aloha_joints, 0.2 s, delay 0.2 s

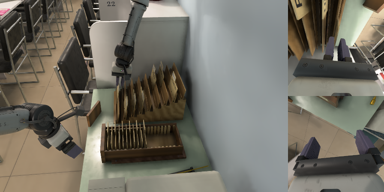R joints 56 17 -126 100 30 -39 30, 276 10 197, 2 39 -92, 100 -5 0, 94. L joints 1 70 -89 98 24 -22 29, 35 425 130, -11 -14 -98, -61 -77 18, 14. Torso joints 682. Base. Camera 800 -163 780, -56 56 -61, 70 71 1
[0.012, 1.219, -1.546, 1.711, 0.413, -0.384, 0.514, 0.15, 0.986, 0.293, -2.191, 1.750, 0.529, -0.672, 0.516, 1.00, 0.682, 0.000, 0.000, 0.000]

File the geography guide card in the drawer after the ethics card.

[0.013, 1.199, -1.547, 1.687, 0.417, -0.380, 0.510, 0.15, 0.986, 0.293, -2.192, 1.751, 0.528, -0.672, 0.516, 1.00, 0.682, 0.000, 0.000, 0.000]
